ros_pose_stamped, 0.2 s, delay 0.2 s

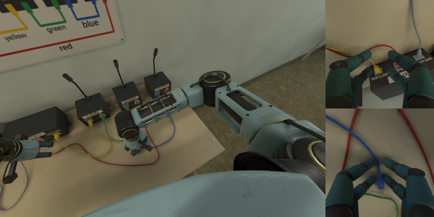R 326 38 16, 1 0 -100, -62 78 -1, 15, tips 18 -15 131, 19 15 131, -19 15 131, -19 -16 131. L 393 407 87, 30 15 -94, 12 97 20, 28, tips 19 22 131, 19 -22 131, -19 -22 131, -19 22 131. Base. Head -17 55. Camera 122 -19 580, 55 -17 -82, -29 -96 0
right_pose: {position: {x: 0.3265, y: 0.0381, z: 0.0160}, orientation: {x: -0.328, y: 0.945, z: -0.002, w: 0.003}}
right_gripper: {position: 0.0145}
right_thumb: {thumb_x: 0.0183, thumb_y: -0.0155, thumb_z: 0.1312}
right_index: {index_x: 0.0186, index_y: 0.0152, index_z: 0.1309}
right_middle: {middle_x: -0.0186, middle_y: 0.0154, middle_z: 0.1309}
right_ring: {ring_x: -0.0186, ring_y: -0.0155, ring_z: 0.1309}
left_pose: {position: {x: 0.3927, y: 0.4071, z: 0.0866}, orientation: {x: 0.075, y: 0.982, z: 0.090, w: 0.147}}
left_gripper: {position: 0.0278}
left_thumb: {thumb_x: 0.0188, thumb_y: 0.0218, thumb_z: 0.1312}
left_index: {index_x: 0.0186, index_y: -0.0222, index_z: 0.1309}
left_middle: {middle_x: -0.0186, middle_y: -0.0217, middle_z: 0.1308}
left_ring: {ring_x: -0.0186, ring_y: 0.0224, ring_z: 0.1311}
base: {forward: 0.0000, left: 0.0000, turn_left: 0.000}
head: {pan: -0.298, tilt: 0.961}

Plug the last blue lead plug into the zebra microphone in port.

right_pose: {position: {x: 0.3263, y: 0.0379, z: 0.0158}, orientation: {x: -0.328, y: 0.945, z: -0.002, w: 0.003}}
right_gripper: {position: 0.0000}
right_thumb: {thumb_x: 0.0183, thumb_y: -0.0063, thumb_z: 0.1313}
right_index: {index_x: 0.0186, index_y: 0.0074, index_z: 0.1310}
right_middle: {middle_x: -0.0186, middle_y: 0.0148, middle_z: 0.1311}
right_ring: {ring_x: -0.0186, ring_y: -0.0143, ring_z: 0.1312}
left_gripper: {position: 0.0275}
left_index: {index_x: 0.0186, index_y: -0.0223, index_z: 0.1308}
left_middle: {middle_x: -0.0186, middle_y: -0.0218, middle_z: 0.1308}
left_ring: {ring_x: -0.0186, ring_y: 0.0225, ring_z: 0.1311}
